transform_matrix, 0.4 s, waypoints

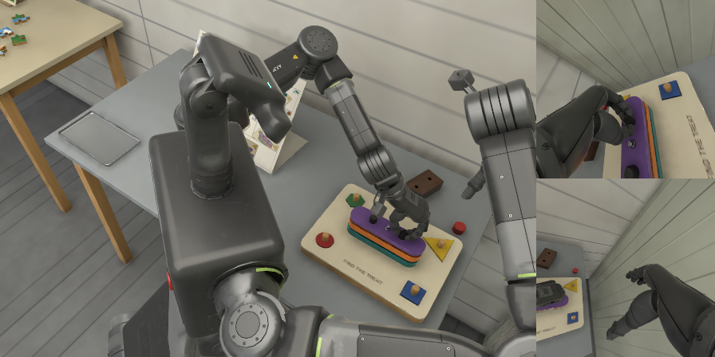R 456 -113 459, 0 0 -100, 100 0 0, 96, tips 15 -12 123, 21 106 124, 4 106 125, -13 107 122, -28 104 102. L 447 28 118, -1 -1 -100, -84 54 0, 12, tips 14 -32 124, 24 -59 125, 7 -59 125, -10 -43 56, -22 -42 51. Base. Camera -47 -445 1010, 19 62 -76, 96 -28 1
right matrix: 0.001 1.000 0.000 0.456 1.000 -0.001 0.004 -0.113 0.004 0.000 -1.000 0.459; gripper: 0.096; thumb: 0.015 -0.012 0.123; index: 0.021 0.106 0.124; middle: 0.004 0.106 0.125; ring: -0.013 0.107 0.122; little: -0.028 0.104 0.102
left matrix: -0.539 -0.842 -0.005 0.447 -0.842 0.539 -0.007 0.028 0.008 0.001 -1.000 0.118; gripper: 0.012; thumb: 0.014 -0.032 0.124; index: 0.024 -0.059 0.125; middle: 0.007 -0.059 0.125; ring: -0.010 -0.043 0.056; little: -0.022 -0.042 0.051
base: 0.000 0.000 0.000

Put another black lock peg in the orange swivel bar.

right matrix: 0.001 1.000 0.000 0.455 1.000 -0.001 0.003 -0.113 0.003 0.000 -1.000 0.459
left matrix: -0.539 -0.842 -0.005 0.447 -0.842 0.539 -0.006 0.028 0.008 0.001 -1.000 0.118; gripper: 0.013; thumb: 0.014 -0.031 0.124; index: 0.024 -0.060 0.125; middle: 0.007 -0.060 0.125; little: -0.021 -0.041 0.052
